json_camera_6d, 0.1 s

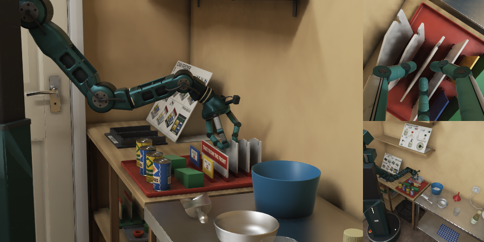R 145 71 1935, 33 94 -3, -90 30 -33, 30, tips 0 -24 152, 20 12 152, -20 12 152. Base. Camera 587, 1 -98 -22
{"arm": {"position": [0.145, 0.071, 1.935], "rotation": [0.301, -0.135, -0.944, -0.895, 0.300, -0.329], "gripper": 0.030, "thumb": [0.000, -0.024, 0.152], "index": [0.020, 0.012, 0.152], "middle": [-0.020, 0.012, 0.152]}, "base": [0.000, 0.000, 0.000]}

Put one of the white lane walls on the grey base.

{"arm": {"position": [0.146, 0.071, 1.936], "rotation": [0.301, -0.136, -0.944, -0.895, 0.300, -0.329], "gripper": 0.025, "thumb": [0.000, -0.023, 0.152], "index": [0.018, 0.011, 0.152], "middle": [-0.018, 0.011, 0.152]}, "base": [0.000, 0.000, 0.000]}
